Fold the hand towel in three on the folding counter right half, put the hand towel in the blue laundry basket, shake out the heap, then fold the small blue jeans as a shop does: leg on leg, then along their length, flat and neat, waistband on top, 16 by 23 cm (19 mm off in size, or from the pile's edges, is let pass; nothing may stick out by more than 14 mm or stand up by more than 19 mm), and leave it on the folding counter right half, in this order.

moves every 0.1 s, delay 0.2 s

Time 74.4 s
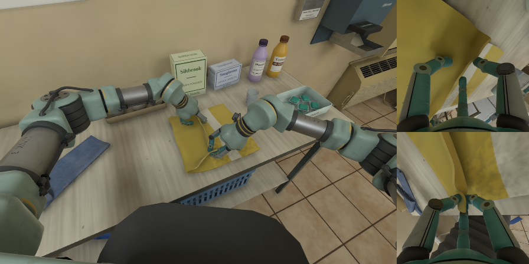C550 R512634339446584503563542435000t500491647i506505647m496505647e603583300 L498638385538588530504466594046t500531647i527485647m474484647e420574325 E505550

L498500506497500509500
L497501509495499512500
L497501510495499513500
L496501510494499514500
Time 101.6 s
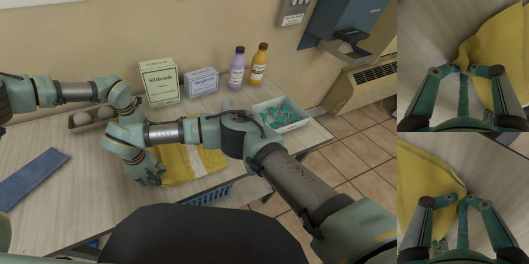C550 R459644319510599504404511475001t500483645i504500646m497503643e523577313 L442644365510599504592490538007t500512642i507493645m487496645e394555315 E505550

R501499498 L500498500
R502495499 L501495500
R503492500 L502491499
R503489500 L503488499
R503487500 L503487499
R503487500 L503486499
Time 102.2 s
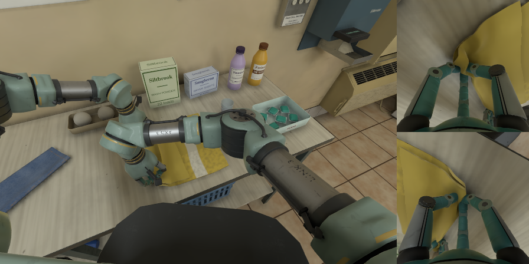C550 R460643319510599504404511475001t500482645i504500646m496503643e524577313 L442643365510599504592490538007t500512642i506494644m487496645e394555315 E505550

R503489500 L502488499
hold
hold
hold
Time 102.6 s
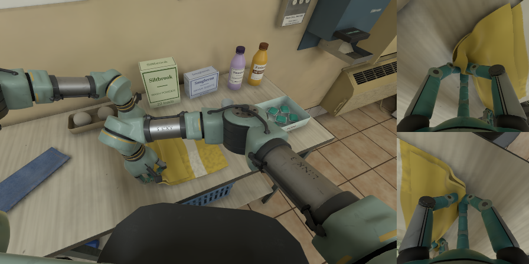C550 R460639319510599504404510475001t500482645i504500646m496503643e524574314 L442639365509599504592490538007t500512642i505494644m487496645e393553315 E505550

R501498499
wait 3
R505492500501499501500 L505492500501500501500
R508485501501499503500 L508485501502500502500
R512480503502499504500 L511480503503500503500
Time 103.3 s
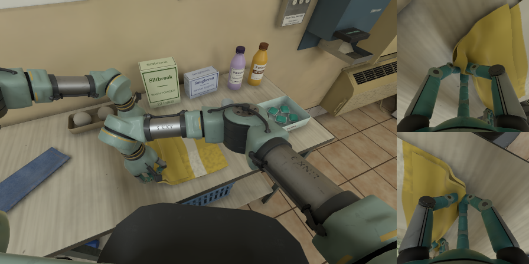C550 R460639319510599504404510475001t500482645i504500646m496503643e525574314 L442639365509599504592490538006t500512642i505494644m487496645e393552315 E505550

R513478503502498504500 L512478503503500504500
R513477504502498504500 L513478503503499504500
R513477503501498504500 L512478503503499504500
R513477503501499504500 L512478503503499504500
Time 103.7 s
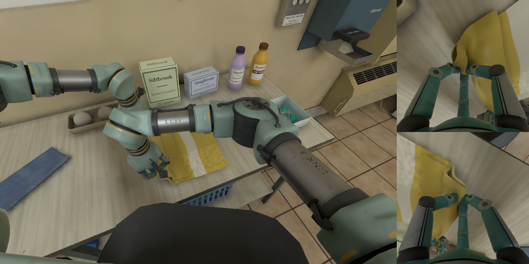C550 R463633320506600506404507473001t500482645i504500646m496503643e529571316 L445634366506600507592492538006t500512642i505493644m487496645e395549316 E505550

R513477504501498504500 L512478503503500504500
R516478505501498505500 L515478505503500504500
R519480506501498506500 L518480506503500505500e521483510
R522481507501498506500 L521481507503499505500e525485512
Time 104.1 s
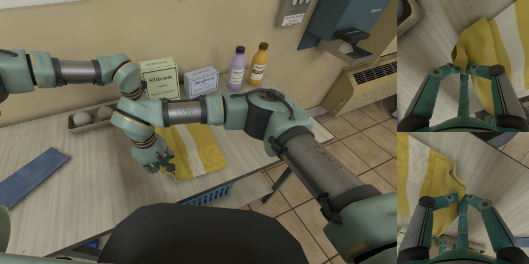C550 R467626322501600507404503472001t500483645i504500646m496502643e536568318 L449627368502600510592494538006t500512642i505493644m487496645e398545317 E505550

R523481508501498506500 L522482507504499505500
R524481508501498507500 L522482507504499505500
R523482507501497507500 L521483507504500505500
R524485508501497507500 L522485508504500505500
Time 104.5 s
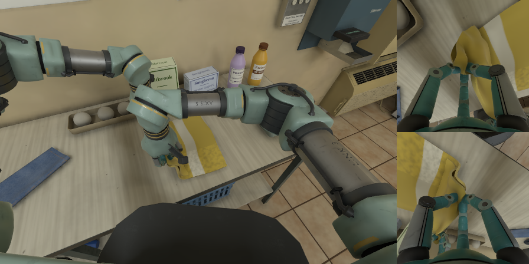C550 R473621325494599509405497470001t500483645i504500646m496502643e545566320 L455621370497599513592498538006t500512642i505493644m488496645e404540320 E505550

R525489508501496506500 L524489508504500504500
R526492509501496506500 L525492508503500504500
R527493509501496506500 L526493508503500504500
R527493509501496507500 L526493508503500504500
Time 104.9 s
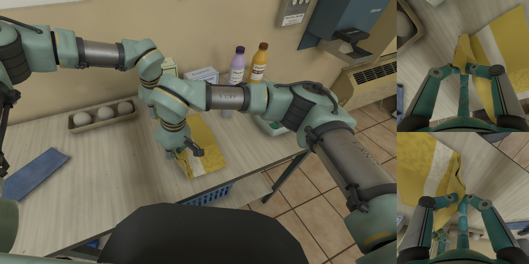C550 R480616328487599509406491466001t500483644i504500646m496503643e556565320 L461617373492598517592501538006t500512642i504493644m487497645e412536323 E505550

R527493510501496507500 L525493508504499504500
R526497509500496507500 L524497508504499504500
R525502509500498506500 L524501508503500504500
R524506508500499506500t500525485 L523505507503500505500
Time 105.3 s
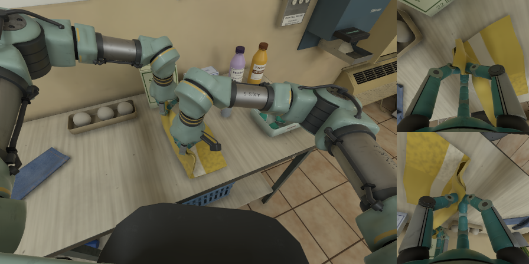C550 R488615331479597510409484462001t500483644i504500646m496503643e568567319 L469616376488597520592503539006t500512642i504493644m487497645e420535326 E505550

R524507508500500506500i466483466 L523506507502500505500
R524507508500500507500 L523507507503500505500
R524507508500499507500 L523506507503500505500
R524507508500499507500 L522506508503500505500
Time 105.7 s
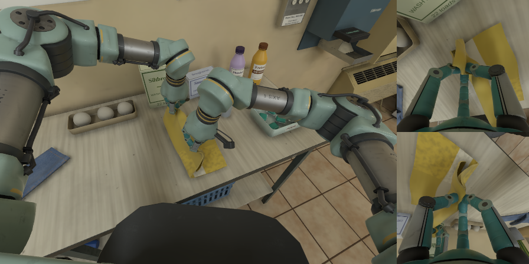C550 R495617334472596509411478461001t500483644i504500646m496503643e578571316 L476617379483596523592507539006t500512642i504493644m487497645e430536328 E505550

R524508508500499506500 L522507508503499505500
R522512508500500506500 L520511507502499505500
R520516508500500507500 L519516506502499505500
R519519507500500507500 L518519505502500505500
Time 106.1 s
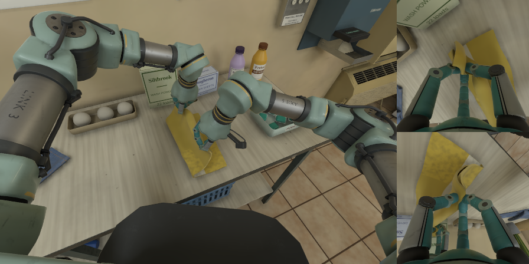C550 R502619337465593509413471460001t500483644i504500646m496503643e588575311 L483620382478594525591511540006t500512642i504493644m488497645e440538330 E505550

R519521506500500507500 L517520505503500505500
R518521506500500506500 L517520505503500505500
R517521505500500506500 L516519505503500505500
R512514504 L511514503
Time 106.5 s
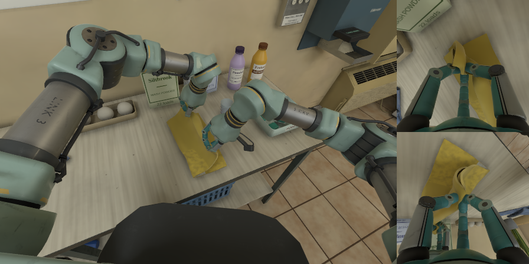C550 R508625340458590508415465460001t500483644i504500646m496503643e595582305 L489626384472592527590515541006t500512642i504493644m488497645e451543330 E505550

L506507501t500480488
R502502500
L499499499501500500500
Li472521472
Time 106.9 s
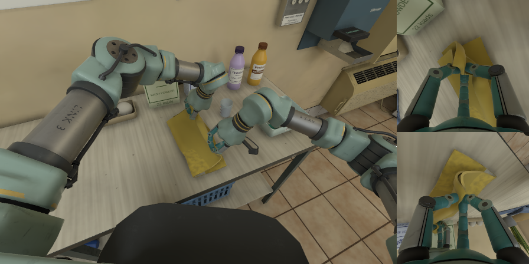C550 R512630341454588508417461460001t500483644i504500646m496503643e599586301 L492631386469591528589518541006t500512642i504493644m488497645e458548330 E505550

hold
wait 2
L499498499
R498498499 L498498499
L497498499
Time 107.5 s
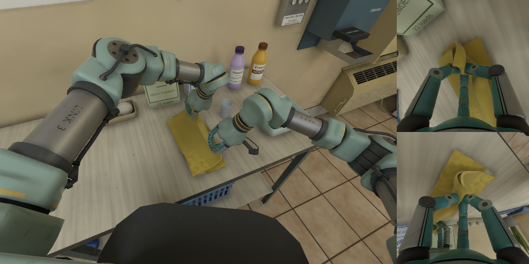C550 R512630341454589508417461460001t500483644i504500646m496503643e599586301 L492631386469591529589518541006t500512642i504493644m488497645e459548330 E505550

hold
L498499499
hold
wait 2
R500503498500500501500 L500503498500500501500
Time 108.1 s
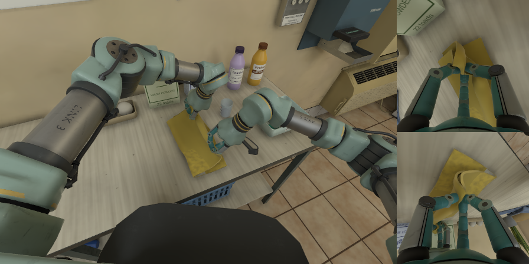C550 R512630341454589508417461460001t500483644i504500646m496503643e599586301 L492631386469591529589517541006t500512642i504493644m488497645e458548330 E505550

R501508498500499502500 L501507498500500502500
R502512498499499503500 L502510498
R503513499499499503500 L503511499501499503500
R503513499499500503500 L502512499
R503513499500500503500 L502512499501499503500
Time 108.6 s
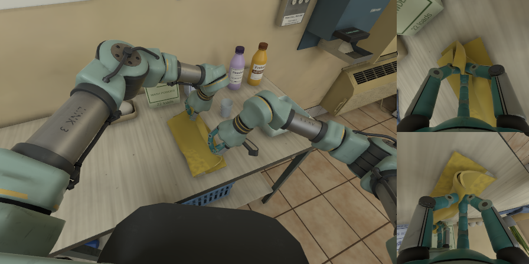C550 R512632341453588508418460460001t500483644i504500646m496503643e600588300 L492633386468590529589519541006t500512642i504493644m488497645e460550330 E505550

R503513499500500503500 L502512498
R503512499500500503500 L502511498501500502500
R502509498 L501508498501500502500
hold
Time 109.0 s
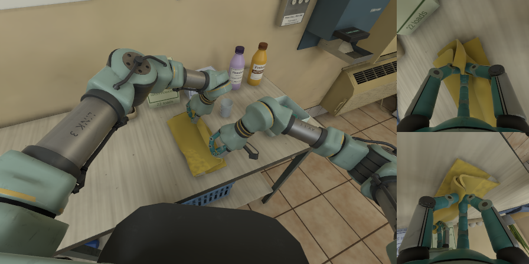C550 R513637341450586507420456460001t500483644i504500646m496503643e601591297 L493637386465589529588521542006t500512642i504493644m488497645e464554329 E505550

hold
R500501499
hold
hold
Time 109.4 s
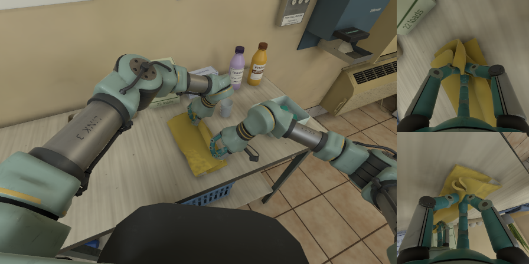C550 R514639341448585507420455460001t500484644i504500646m496503643e601593296 L494639386463588530588522542006t500512642i504493644m488497645e466556329 E505550

hold
R500500499500500498500i466483467 L499499499500500499500m533515473
R500499499500500496500t500516491i477489479m518489484 L499498500500500497500t500488493i482515482m525511482
R500499500500500494500t500500499i500502495m497501498 L499498500500500496500t500503501i502504496m506500496
R500498500500500493500t500489502i518513500m481510503 L500497500500501496500t500514504i517495502m491491501
R500498500500500493500t500486503i522514501m478511504 L500497499500501496500t500516505i520493502m488489502
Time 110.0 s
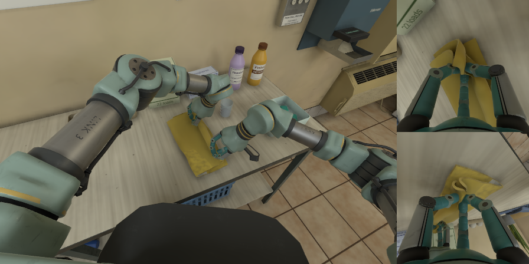C550 R514639341450586507419457460002t500484644i505501646m496504643e601593296 L494639386465589530588521542006t500512642i505493645m487496645e465556329 E505550

R501497500500500493500t500486503i523513502m477511504 L501497499500501496500t500515504i520492503m486489503
R500497499500500493500t500493501i512506501m489506502 L500497499500500496500t500506501i509496501m493495501
R500496500500500493500t500499500i503501500m497501500 L500497499499500496500t500501500i502499500m498499500
R500497499500500493500t500502500m502499500 L500498499499501496500t500498500
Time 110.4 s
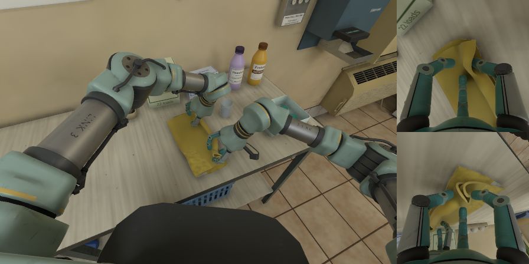C550 R515639341456590507416463460043t500470647i525515646m475515646e600590298 L495639386469590530590517541040t500528647i524486647m477486647e463555329 E505550

R501497500500501493500i498499500 L501498499499501496500t500496499i496502499m503502499
R503497501500501491500 L502498500500501494500t500493497i492504497m508505497
R504498501501501489500 L504498501500501492500t500499500i499500500m500501500
R505497502501501487500 L505498502500501491500t500502501m498499501
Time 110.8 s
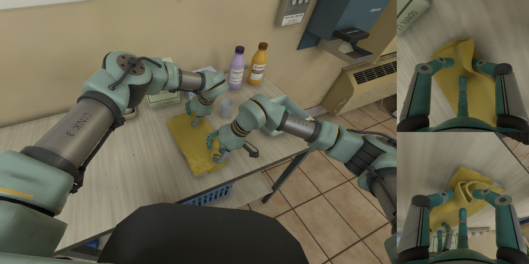C550 R516639342463593507414469460043t500471647i526515646m474515647e598587301 L495639387473592529590514540037t500526647i523487646m477487646e460555330 E505550

R506498502501500485500 L506497502499501490500
R507497503501500485500 L505498501499501490500i502499501
R507498503501501485500 L506497501499502490500
R507498503502501485500 L506498501499502490500
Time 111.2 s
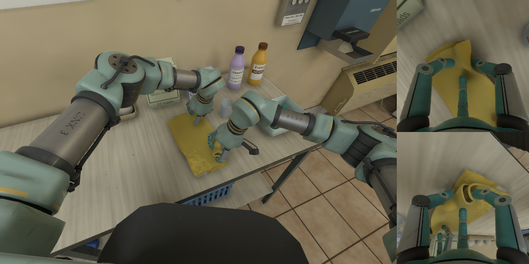C550 R518638343477597508410482461042t500471647i525515646m475515647e595582305 L497638388482594529592505540037t500527647i523487646m477487646e457555330 E505550

R507497502501501486500 L506496502499502490500
R507492502501500490500 L505492502
R507486501 L505486502500500496500
R507482501 L505482501
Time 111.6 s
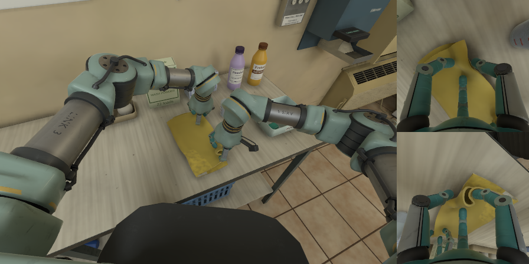C550 R521638344492599509408497461042t500471647i525515646m475514647e590577310 L500638388493596528593496538038t500527647i523487647m477487647e453556331 E505550

R507479500500500499500 L504479500
R505476496 L500476498
R501472492499500499500 L495472496500500501500
R497469490 L491469495
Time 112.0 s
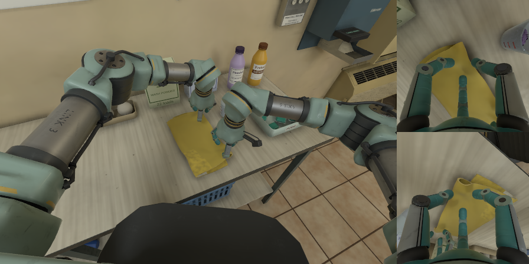C550 R523633344496599510408500461042t500471647i525515646m475514647e590572311 L501633389495596528592494538038t500527647i523487647m477487647e452554331 E505550

R495468488498500499500 L489468494499500502500
R495467488498500499500 L488467494
R496469488498500499500 L489469495499500502500
R497477491 L492477495
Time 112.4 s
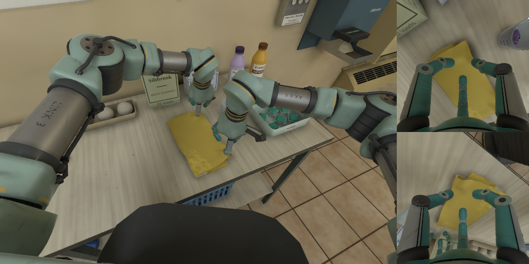C550 R523624342496600508408500461042t500471647i525515646m475514647e591566312 L499624388494596528592495538038t500527647i523487647m477487647e449547331 E505550

hold
hold
L499497499
hold
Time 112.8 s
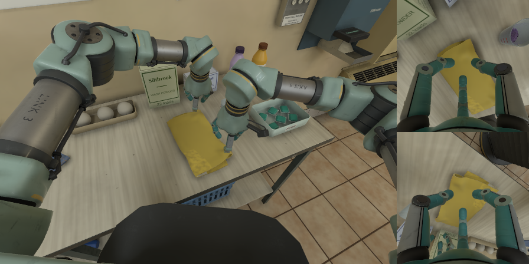C550 R522617339497600507408500461042t500471647i525515646m475514647e590561313 L497617387493596527593496538038t500527647i523487647m477487647e447541330 E505550

hold
hold
R488502497500501499500t500496500i504502500m496502500 L490503495498500499500t500504500i504498500m497498500
R477507495499501498500t500489500i509505500m491505500 L480507492496500497500t500512500i511494500m489494500
R468511493499502497500t500490500 L471511489494500496500t500512500
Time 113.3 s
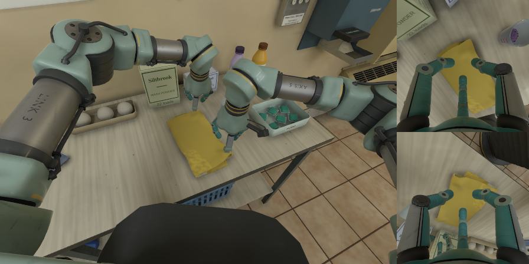C550 R522617339497600507408500461042t500471647i525515646m475514647e590561313 L497617387493596527593497538038t500527647i523487647m477487647e447541330 E505550

R464512493 L467512488493500495500
R463512493500502497500 L466512488493500495500
R464512492 L467512488493500495500m499499500
R464512492500502497500 L469512487494500496500
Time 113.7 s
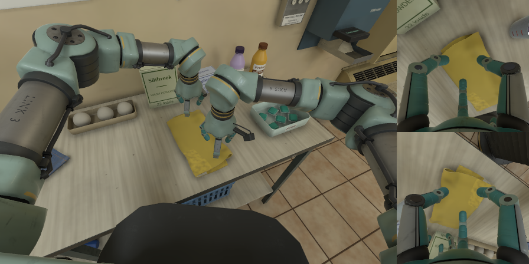C550 R513621337500600506407502463062t500461647i534519646m467519647e582563316 L489621384497598521592495538061t500539647i533481647m466481647e439542330 E505550

R466513492 L470513488494501496500
R471516493499501497500 L475515489494501496500
R477519494499501497500 L480518491494502496500
R482521495 L484521493494502497500
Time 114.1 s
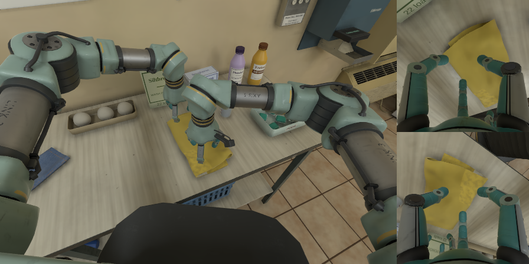C550 R502625335503600505407505465063t500461647i534520646m466519647e570565319 L479625381501599514592493538063t500540647i534481647m466480647e428545329 E505550

R485522496499501498500 L486522494494502497500
R486522496499501498500 L488522494495502497500
R487521495499501498500 L488521493495502497500
R490514496500501498500 L491514495
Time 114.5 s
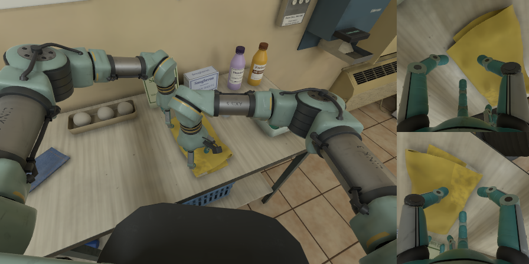C550 R496632334506600504406507465063t500461647i534520646m466519647e562569319 L474632379505600507593492536063t500540647i534481647m466480647e422550328 E505550

R495508497 L495507496
hold
hold
hold
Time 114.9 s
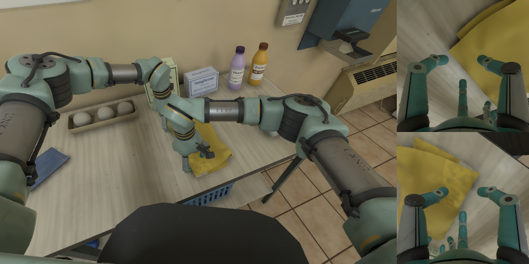C550 R493637333508600503406509466063t500461647i534520646m466519647e557572319 L471637377508600504593491535063t500540647i534481647m466480647e420554327 E505550

hold
R500498499
hold
R501498499 L502499498
hold
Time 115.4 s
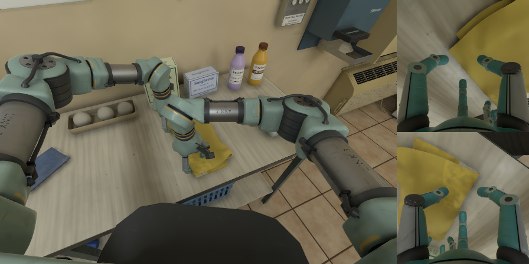C550 R493637333508600503406509466063t500461647i534520646m466519647e557573319 L471637377508600504593491535063t500540647i534481647m466480647e420554327 E505550

R502498499
hold
hold
hold
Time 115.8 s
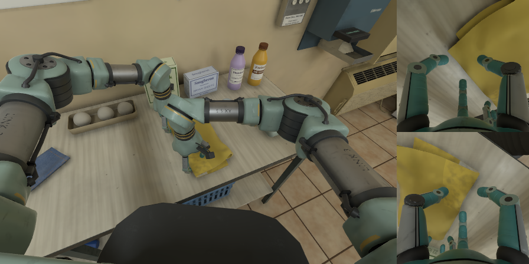C550 R493637333508600503406509466063t500461647i534520646m466519647e557572319 L471637377508600504593491535063t500540647i534481647m466480647e420554327 E505550

R501501499500499500500 L501501499500499500500t500505500i505497500m495497500
R501504499500497500500 L502504499500498500500
R501507499500496500500 L503506498499497500500
R501508499500495500500 L503507498499496501500
R501508499500495500500 L503507498499496501500
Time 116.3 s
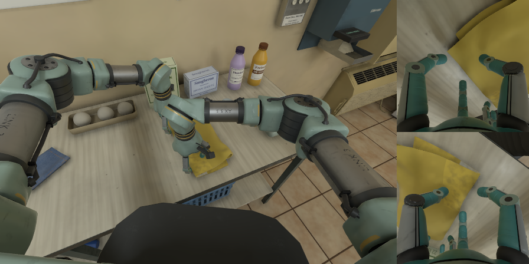C550 R493638334508600503407509465063t500461647i534520646m466519647e557573319 L471638377508600503593491537071t500544647i538478647m462478647e420555327 E505550

R501507499499495500500 L502507498500496501500t500501500
R501506498500496500500 L502506498
R500506498 L501505498500498500500
R500505498500499500500 L501505498
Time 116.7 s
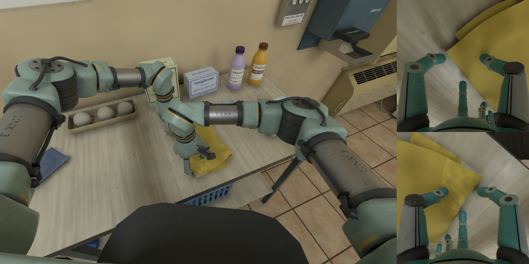C550 R493641334508600503409509460063t500461647i534520646m466519647e557574319 L472641377507600503591493540073t500545647i539478647m461478647e422556328 E505550

R501505499 L501505499
R501505499 L501505499
R501505499 L501504499
hold
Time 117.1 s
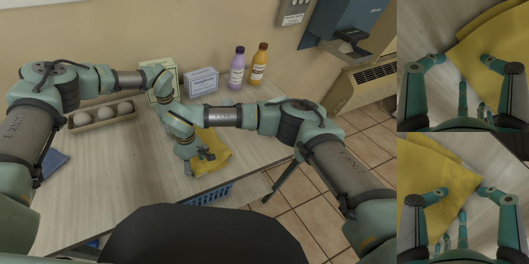C550 R493643334508600503410509458063t500460647i534520646m466519647e556575318 L472643377507600503591492542073t500545647i539478647m461478647e422558328 E505550

Lt500501500
L500502498
hold
hold
Rt500501500
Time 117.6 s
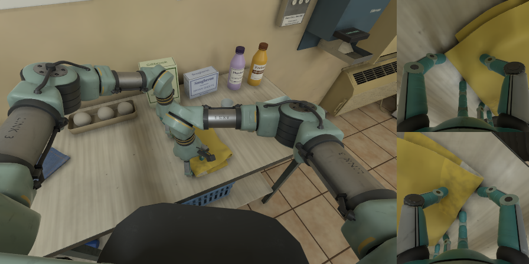C550 R493644334509600504410509458063t500460647i534520646m466519647e556576318 L472644378508600503591492542073t500544646i539478647m461478647e422559328 E505550

Rt500505500i496498500m504498500 L501501499t500496500i496502500m504502500
R503500500 L502501499t500495500
Rt500505500m504498500 L503501499i496502500
R504500500t500505500i496498500m504498500 L504501499t500495500i496502500m504503500
R504501500t500505500i496498500m504497500 L504501499i496503500m504503500
R504501500t500505500i496498500m504497500 L504501500t500496500i496503500m504503500
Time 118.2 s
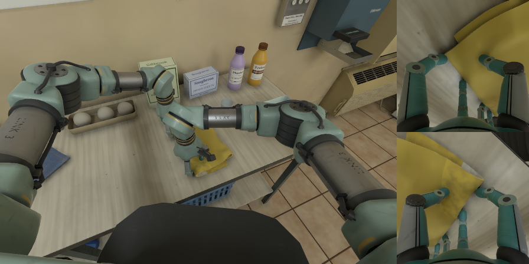C550 R493644334509600504410509459056t500463647i531518646m469518647e556576318 L472644378508600503591492541067t500542646i536479647m464479647e423559328 E505550

R504501500t500505500i496498500m504497500 L504502499t500496500i496503500m505502500
R504501500t500505500i497498500m504498500 L504502499t500496501i495502500m505502500
R504501500t500505500i497498500m505498500 L504502499t500496501i495502500m505502500
R504501500t500505500i497498500m505498500 L504502499t500496501i496502500m504503500
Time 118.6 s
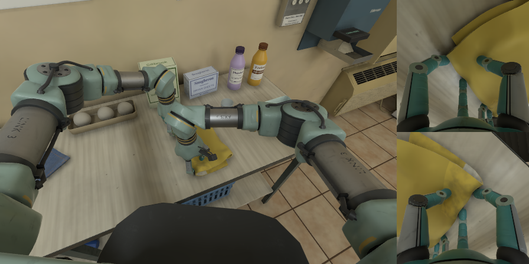C550 R494644334509600504410510459047t500467647i527516646m473515647e557576318 L474644378508600503591492542057t500537646i531482647m468482647e424559328 E505550

R504501500t500505500i497498501m505497500 L504502499t500495500i496503500m505503500
R504501501t500506500i497498501m505497500 L504502499t500495500i496503500m505503500
R504501501t500501499i496497500m505496499 L504502499t500495500i496503500m505503500
R504501501i495497499m506496499 L504502499t500495500i496503500m505503499
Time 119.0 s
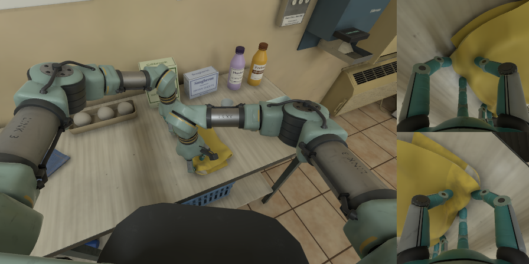C550 R495643335509600504410510459039t500471647i523514646m477514647e558576319 L475643379508600503591492542048t500533647i527484647m472484647e425559329 E505550

R504502500t500499500i495497500 L504503499t500495500i496503500m506504499
R504501500i496497500m505497500 L504503499t500495500i495503500m506504499
R505501501t500498501i496497500m505497500 L504503499
R505501501i495497500m505497500 L504503499t500498500i495503499m506503499
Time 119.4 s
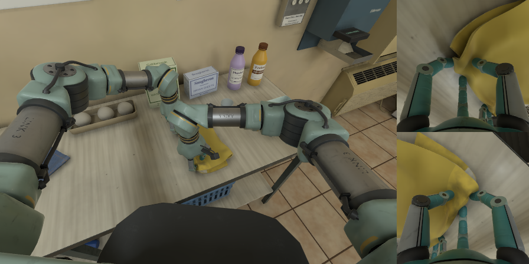C550 R496643335509600504409509459031t500473646i519512646m482511647e559576318 L476643379508600503590492542039t500528646i523487647m476486647e426559329 E505550

R506501501i495497500m506496499 L504503499t500501500i495503499m506504499
R506501501i496497500m506496499 L504503499i495503499m506504499
Ri495496500m506496499 L504503499i495503500m506504499
Ri495496500m505497500 Lm506504499
